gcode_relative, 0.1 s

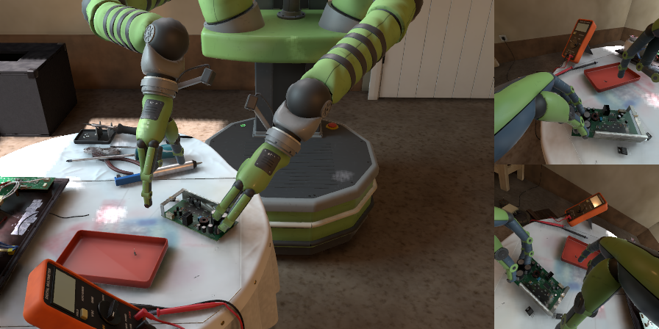R 810 -241 86, -3 3 -100, 96 -27 -4, 83, tips 15 -27 141, 15 110 144, 7 34 81. L 842 -127 37, -11 -49 -87, -98 21 0, 28, tips 15 -19 147, 24 -58 144, 7 -65 142. Camera 1600 -34 604, -85 -6 -52, -6 100 -2

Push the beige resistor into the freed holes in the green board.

T1 G91 G1 X-0.7 Y0.1 Z0.0 A-1.4 B-0.7 C2.5 S66.0
T1 M100 (thumb) -0.2 3.3 1.6
T1 M100 (index) 0.0 -3.6 0.4
T2 G91 G1 X0.0 Y0.0 Z0.0 A0.0 B0.0 C0.0 S12.1
